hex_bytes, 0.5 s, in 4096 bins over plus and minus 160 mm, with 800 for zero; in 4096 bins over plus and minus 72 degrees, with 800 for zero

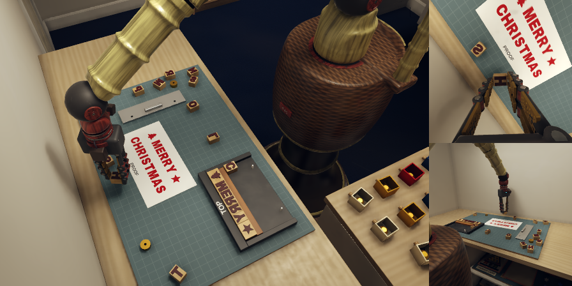R -259 803 498, -1 100 0, 100 1 -4, 33. Base. Camera 887, 0 80 60, 100 0 0

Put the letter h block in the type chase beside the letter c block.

8B3E197547F87F96C3C87800800800
